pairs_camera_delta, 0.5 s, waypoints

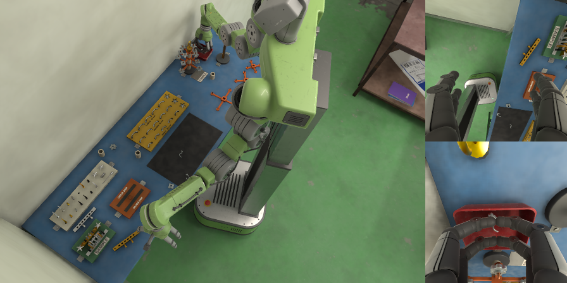R -67 -528 1960, -18 61 77, 88 44 -15, 0, tips 18 -7 130, 18 7 131, -18 6 129, -18 -5 130. L -201 345 1265, -9 47 88, -92 -37 11, 126, tips 18 74 147, 18 -74 147, -18 -74 147, -18 74 147. Base. Camera 1505, 9 -46 -88

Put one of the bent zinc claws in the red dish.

R: position x=-1 y=+6 z=+11 rotation rx=+0.2 ry=+0.0 rz=+0.0 thumb thumb_x=+0 thumb_y=-1 thumb_z=+0 index index_x=+0 index_y=+1 index_z=+0 middle middle_x=+0 middle_y=+1 middle_z=+0 ring ring_x=+0 ring_y=-1 ring_z=+0 | L: position x=+0 y=+0 z=+0 rotation rx=+0.1 ry=+0.0 rz=+0.0 | base forward=+0 left=+0 turn_left=+0.0
